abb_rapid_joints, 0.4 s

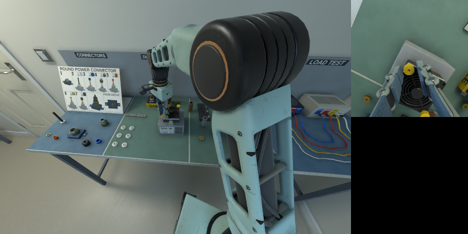R joints -52 27 -5 85 3 67 72, 383 398 150, 0 1 -100, 44 90 0, 29. Torso joints 302. Camera -6 166 589, 64 27 -72, 38 -92 0
MoveAbsJ [-52.1,27.2,-5.3,85.3,2.9,67.4,72.2], vmax, fine, tool0;
g_MoveTo 28.6;
Set_torso [302.0];

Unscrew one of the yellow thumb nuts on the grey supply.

MoveAbsJ [-59.0,27.7,-14.9,85.3,7.7,67.7,119.3], vmax, fine, tool0;
